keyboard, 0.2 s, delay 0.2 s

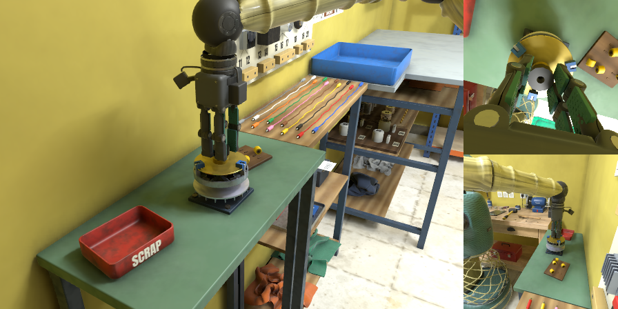R -26 326 676, -1 100 0, 50 0 87, 32. Camera 1294, 0 46 89, 100 1 0

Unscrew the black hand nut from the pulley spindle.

> e23 z10
